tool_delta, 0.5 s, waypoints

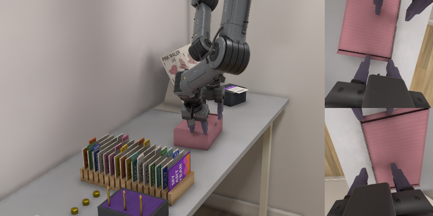R 183 666 1722, 0 100 0, -93 0 37, 60. L 123 679 1610, 17 89 41, 93 0 -38, 42. Base. Camera 1552, -1 34 94, 100 3 0

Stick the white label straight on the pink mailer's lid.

R501499495500500500500 L502501494500499500500 B500500500
